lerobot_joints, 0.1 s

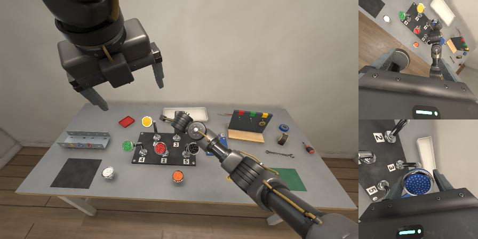R joints 45 -3 -51 69 -9 -66 -31, 703 40 252, 69 13 -71, 72 1 70, 74. L joints 157 19 -101 128 -66 36 -129, 377 112 670, 38 0 -93, 44 -88 18, 110. Torso joints 941. Base. Head 3 45. Camera 132 4 840, 71 3 -70, 5 -100 0
{"right_j1.pos": 45.1, "right_j2.pos": -3.1, "right_j3.pos": -50.5, "right_j4.pos": 68.6, "right_j5.pos": -9.0, "right_j6.pos": -65.6, "right_j7.pos": -31.5, "right_grip.pos": 67, "left_j1.pos": 156.8, "left_j2.pos": 19.3, "left_j3.pos": -100.5, "left_j4.pos": 127.6, "left_j5.pos": -66.1, "left_j6.pos": 35.9, "left_j7.pos": -129.2, "left_grip.pos": 100, "t1.pos": 940.5, "forward.pos": 0.0, "left.pos": 0.0, "turn_left.pos": 0.0, "pan.pos": 2.8, "tilt.pos": 44.6}

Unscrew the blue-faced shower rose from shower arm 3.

{"right_j1.pos": 40.8, "right_j2.pos": -6.7, "right_j3.pos": -45.7, "right_j4.pos": 68.7, "right_j5.pos": 5.8, "right_j6.pos": -65.6, "right_j7.pos": -17.8, "right_grip.pos": 67, "left_j1.pos": 156.8, "left_j2.pos": 19.3, "left_j3.pos": -100.5, "left_j4.pos": 127.6, "left_j5.pos": -66.1, "left_j6.pos": 35.8, "left_j7.pos": -129.2, "left_grip.pos": 100, "t1.pos": 940.6, "forward.pos": 0.0, "left.pos": 0.0, "turn_left.pos": 0.0, "pan.pos": 2.8, "tilt.pos": 44.6}
